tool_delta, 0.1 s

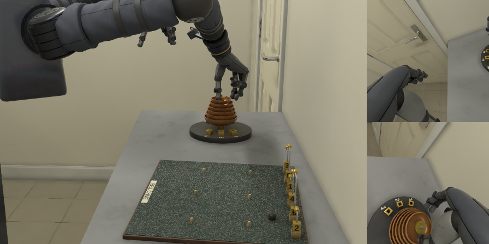R 130 372 1527, -10 99 -9, 80 13 59, 51, tips 11 12 125, 23 77 125, 6 77 125, -10 40 66, -21 39 59. L -85 244 1725, 0 100 0, -88 0 -47, 96, tips 15 12 123, 21 -106 124, 4 -106 125, -13 -107 122, -28 -104 102. Base. Camera 491, 0 29 96, 100 0 0

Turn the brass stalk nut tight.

R512503500501499490498t506502500i500500500m500500500r500500500l500500499 L500500500 B500500500
